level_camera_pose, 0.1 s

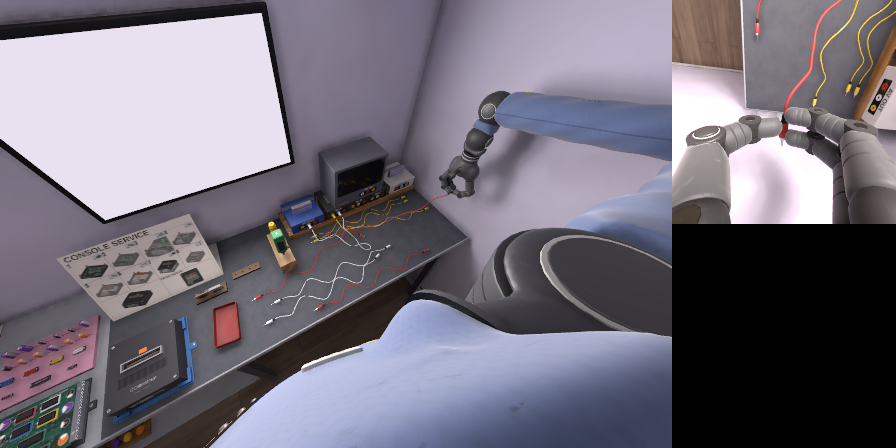R 496 671 698, 9 99 6, -52 -1 85, 2, tips 0 -14 159, 15 10 160, -15 12 161. Base. Head -29 52. Camera 928, 0 79 62, 100 1 0
R624668425509599506448499585002t500500500i500500500m500500500 B500500500 E500500

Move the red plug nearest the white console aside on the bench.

R624659425509599505448501585000t500512493i500491495m500489494
